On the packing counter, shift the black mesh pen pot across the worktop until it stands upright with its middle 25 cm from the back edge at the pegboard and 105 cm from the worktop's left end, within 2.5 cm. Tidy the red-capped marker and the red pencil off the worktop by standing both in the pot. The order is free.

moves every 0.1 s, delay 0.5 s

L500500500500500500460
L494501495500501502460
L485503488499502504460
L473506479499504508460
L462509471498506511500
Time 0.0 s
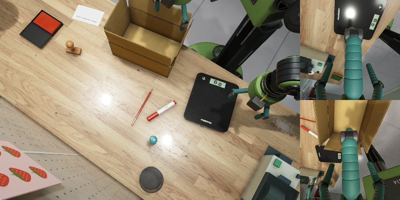C575 R522654360500600500468500595102e517608429 L580673295500600500467500594102e650610290

L455512465498507513500
L452512463498507514500
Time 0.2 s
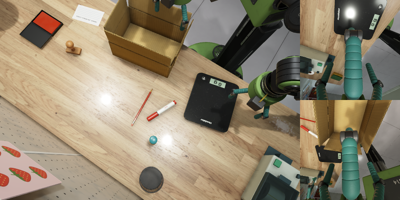C575 R522654360500600500468500595102e517608429 L580673295499600500468500595082e650610290

L451512463498507515500
L451512463497507515500
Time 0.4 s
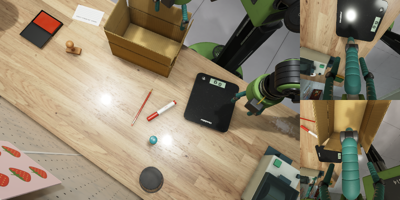C575 R522654361500600500468500595102e517608429 L577673293497600499469500595055e649611289

L451511463497507515500
L451511462497507515500
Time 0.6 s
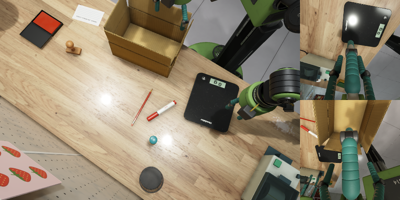C575 R522654360500600500468500595102e517608429 L570675287489599499473498596043e647615286

L451510461497507515500
L451509461497507515500
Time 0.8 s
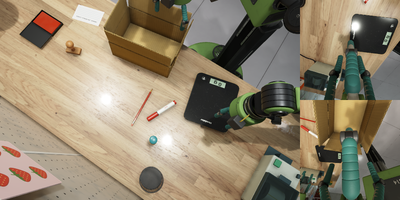C575 R522654360500600500468500595102e517608429 L561677280481598499477497597043e643620283

L450507461497507515500
L451506461497507516500
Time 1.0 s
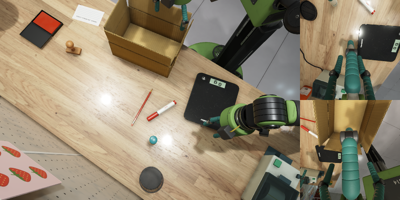C575 R522654360500600500468500595102e517608429 L552680273472596498482496598043e639627279

L453507464497507515500
L457508467497506514500
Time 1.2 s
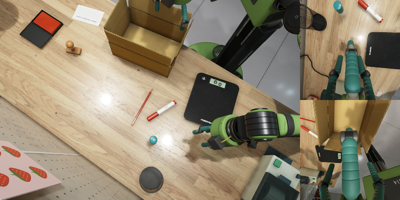C575 R522654360500600500468500595102e517608429 L543682266463593499487496599043e634639276

L464511475497504510500
L474512484497502507500
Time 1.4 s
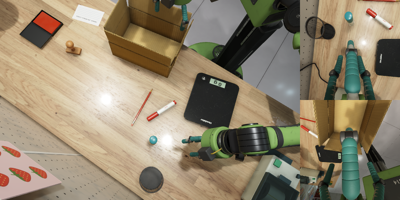C575 R522654360500600500468500595102e517608429 L534683259454589500492496600043e627652276

L485509492498501504500
L494504497
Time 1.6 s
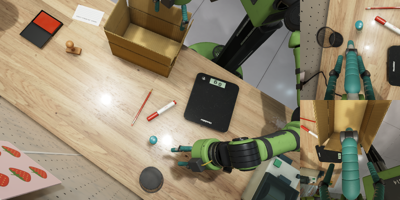C575 R522654360500600500468500595102e517608429 L525685252446584501497497600043e619659276

hold
hold
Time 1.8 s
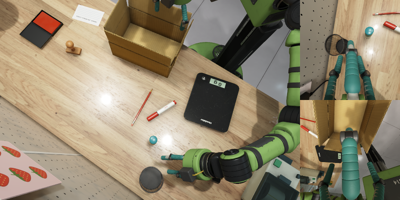C575 R522654360500600500468500595102e517608429 L518687246439579502502498600043e612663277

hold
L498501500
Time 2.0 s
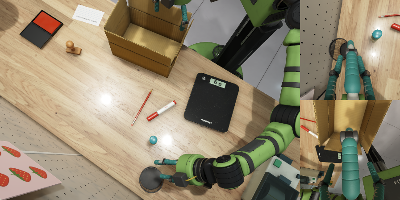C575 R522654360500600500468500595102e517608429 L513689244437577502503500600043e607665278

L495509500
L490518500
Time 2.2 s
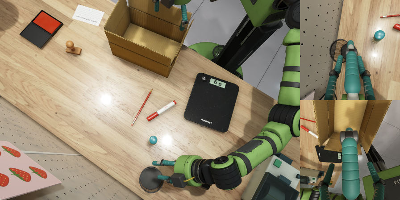C575 R522654360500600500468500595102e517608429 L512690243436577502503500600043e605666279

L487525500
L485527500
L485525501
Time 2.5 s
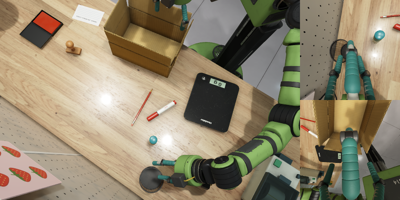C575 R522654360500600500468500595102e517608429 L512690243436577502503500600043e605666279

L487520501
L490515500
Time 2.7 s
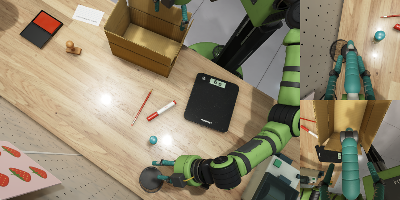C575 R522654360500600500468500595102e517608429 L512690243436577502503500600043e605666279

L493511500
L496507500
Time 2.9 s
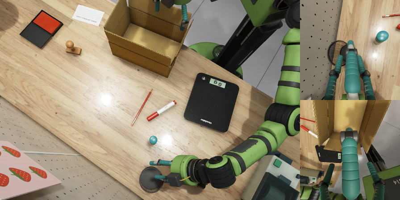C575 R522654360500600500468500595102e517608429 L510695243436577502503500600043e603668280

hold
hold
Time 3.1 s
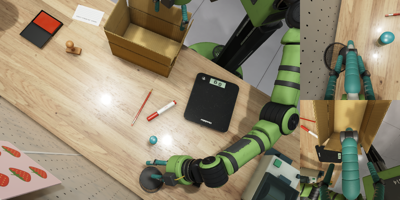C575 R522654360500600500468500595102e517608429 L507700243436577502503500600043e600670281

L500500500500500500460
L500500500500500500460
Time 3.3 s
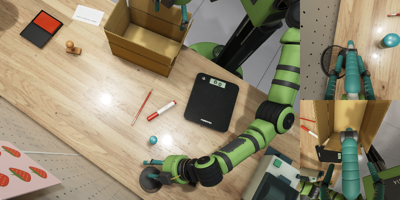C575 R522654360500600500468500595102e517608429 L505703244436576502503500600043e598670282

L500500500500500500460
hold
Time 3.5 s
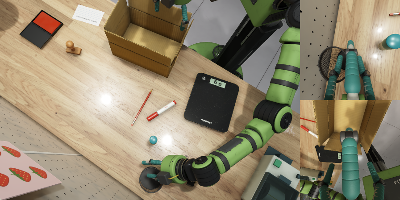C575 R522654360500600500468500595102e517608429 L504705244436577502503500600043e597671282

hold
hold
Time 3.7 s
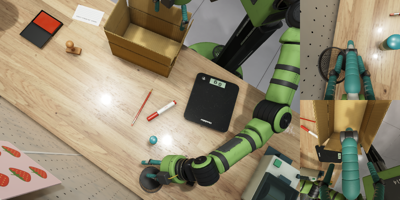C575 R522654360500600500468500595102e517608429 L503705244436577502503500600043e597671283

hold
hold
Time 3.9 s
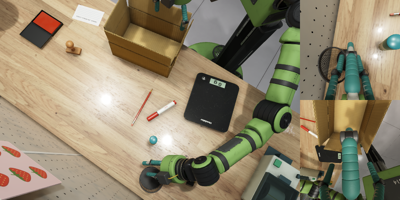C575 R522654360500600500468500595102e517608429 L503705244436577502503500600024e597671283

L497489505
L493480513500501500500
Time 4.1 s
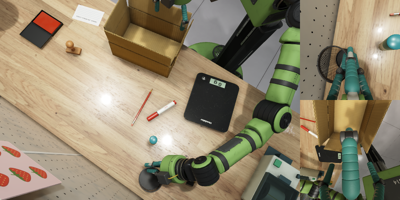C575 R522654360500600500468500595102e517608429 L503705244436577502503500600011e597671283

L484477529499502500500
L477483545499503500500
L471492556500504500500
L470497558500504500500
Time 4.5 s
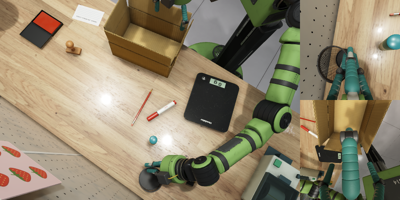C575 R522654360500600500468500595102e517608429 L503705244436577502503500600011e597671283

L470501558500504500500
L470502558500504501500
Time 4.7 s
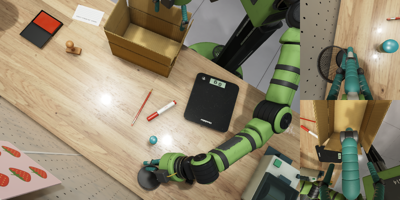C575 R522654360500600500468500595102e517608429 L502701246436577502504500600011e596670282

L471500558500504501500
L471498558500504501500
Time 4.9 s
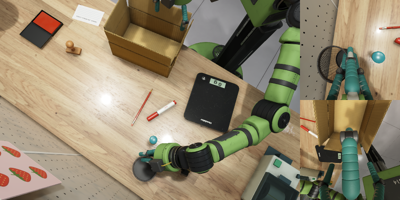C575 R522654360500600500468500595102e517608429 L497698255436577503505501600008e595671283

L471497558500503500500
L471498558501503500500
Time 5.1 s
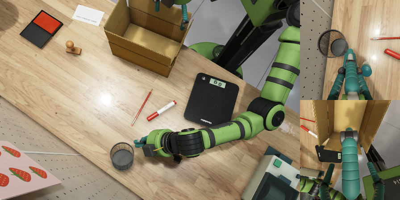C575 R522654361500600500468500595102e517608429 L492697266436577505508501600002e592672284

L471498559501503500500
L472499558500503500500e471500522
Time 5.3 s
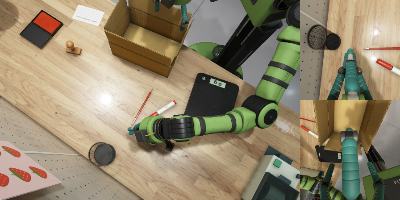C575 R522654360500600500468500595102e517608429 L486698277436577506510501599002e589674287

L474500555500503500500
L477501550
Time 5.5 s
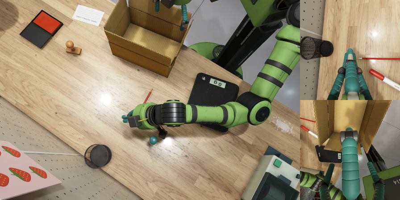C575 R522654360500600500468500595102e517608429 L479697290436576508513501599002e582676292

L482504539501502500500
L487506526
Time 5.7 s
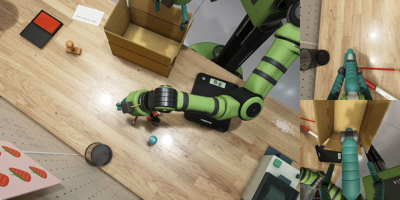C575 R522654360500600500468500595102e517608429 L475697298436577509514500599002e579677293

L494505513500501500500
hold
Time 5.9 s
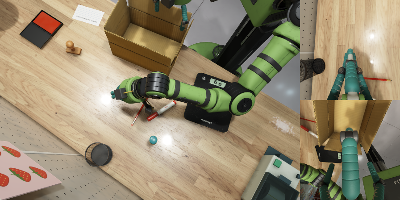C575 R522654360500600500468500595102e517608429 L470697309437577510516500599002e573677298

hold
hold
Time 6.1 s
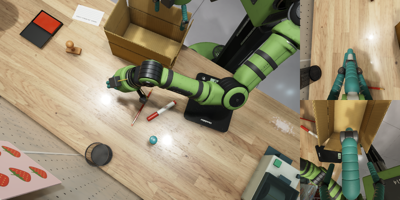C575 R522654360500600500468500595102e517608429 L466697318437577511518500598002e568677302

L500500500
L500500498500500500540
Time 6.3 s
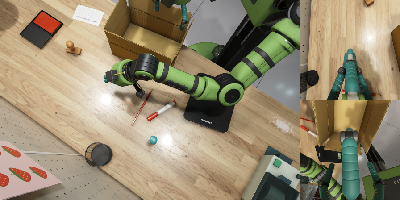C575 R522654361500600500468500595102e517608429 L464698323437577512518500598002e566677305

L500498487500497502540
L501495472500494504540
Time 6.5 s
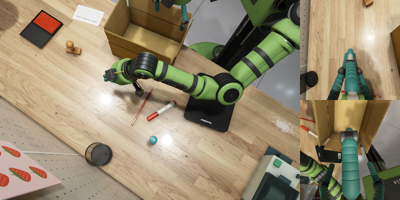C575 R522654360500600500468500595102e517608429 L463699323437577512519500598002e565677306

L501493455500490506500
L501492443500487507500
L501491436500485508500
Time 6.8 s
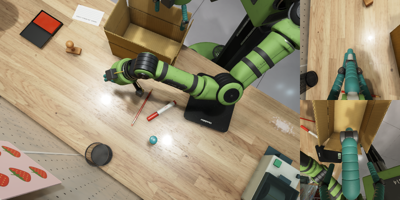C575 R522654360500600500468500595102e517608429 L464699323437577512519500598002e565677306

L502490434500485508500
L504488434499485508500
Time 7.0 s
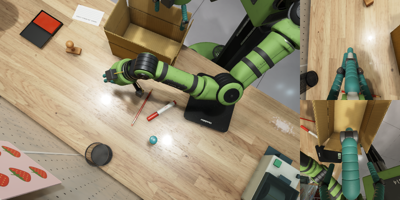C575 R522654360500600500468500595102e517608429 L464698322436576511518500598016e565677306

L505486435499485508500
L505486438499485508500
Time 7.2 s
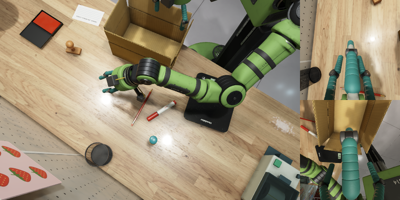C575 R522654360500600500468500595102e517608429 L464697315433574508512501599042e568677303

L503489444499486507500
L499496458500490506500
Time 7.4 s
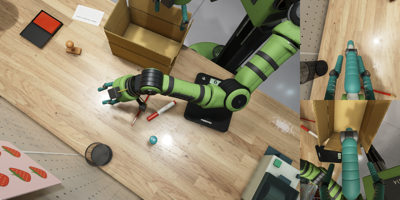C575 R522654360500600500468500595102e517608429 L464696303429571501503501600042e571677300

L495503472500494504500
L494505487500497502500
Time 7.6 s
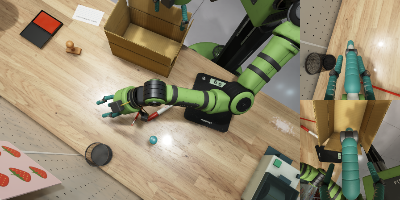C575 R522654360500600500468500595102e517608429 L464694291426567494493501600042e573677298

hold
hold
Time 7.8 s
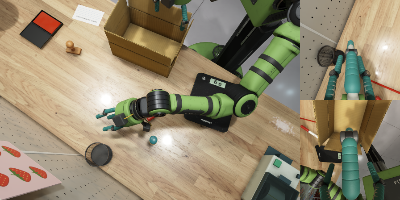C575 R522654360500600500468500595102e517608429 L466690276423562485482501598042e576675295

hold
hold
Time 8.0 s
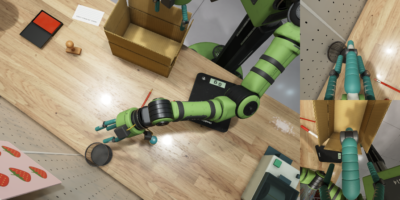C575 R522654360500600500468500595102e517608429 L466690270422560481476500597042e576675295

L500501500
L497505499
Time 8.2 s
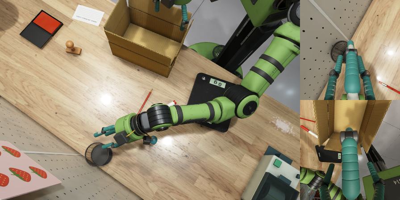C575 R522654360500600500468500595102e517608429 L464691267422559479474500597042e575675295

L491512498
L485518497
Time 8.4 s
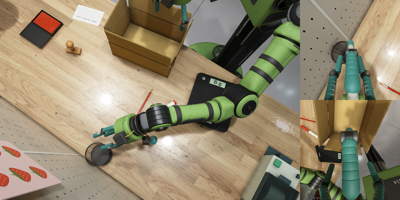C575 R522654360500600500468500595102e517608429 L464691266422559479474500597042e574675295

L481522496
L481522495
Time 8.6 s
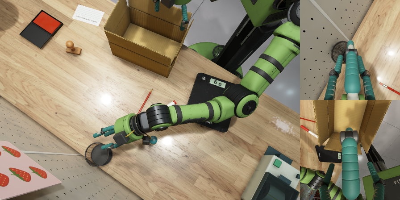C575 R522654360500600500468500595102e517608429 L464691267422559479474500596042e574675295

L484520495
L487514496
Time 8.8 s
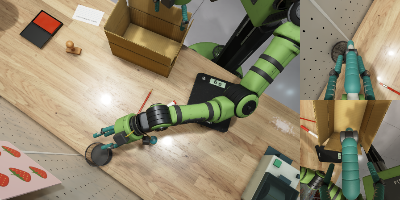C575 R522654360500600500468500595102e517608429 L464691266422559479474500596042e574675296

L490510497
L493506498
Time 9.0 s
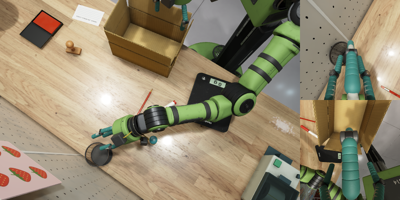C575 R522654360500600500468500595102e517608429 L462694266422559479474500597042e572674297

hold
hold
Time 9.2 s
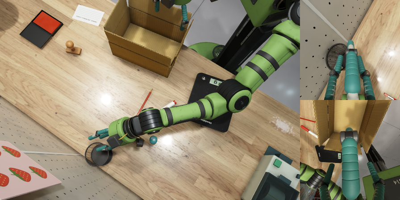C575 R522654360500600500468500595102e517608429 L458699265422559479474500597042e568673300

L500500500
L500500500500500500460
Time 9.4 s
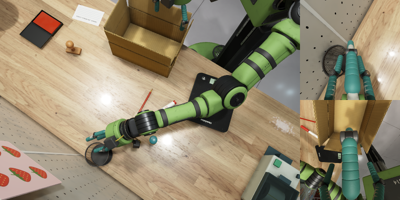C575 R522654360500600500468500595102e517608429 L455702264422559479474500597042e565671302

L500500500500500500460
L500500500500500500460
